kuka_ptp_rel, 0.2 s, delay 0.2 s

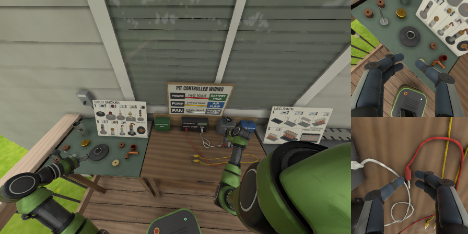R joints 45 7 102 21 -75 147, 448 -530 42, 0 0 -100, -98 19 0, 21, tips 0 -20 145, 12 19 146, -12 19 146. L joints 36 4 132 58 -105 92, 498 368 231, 57 8 -82, 30 -95 12, 23, tips 0 20 145, 12 -20 147, -12 -20 147. Torso joints 677. Base. Head -17 46. Camera 110 -24 824, 66 -21 -72, -30 -95 0

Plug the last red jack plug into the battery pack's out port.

R: PTP_REL {A1 0.06, A2 -0.07, A3 -0.21, A4 0.17, A5 0.39, A6 -0.21}
R: GRIP(10.9)
R: SET_thumb({thumb_x 0.0, thumb_y -0.1, thumb_z -0.1})
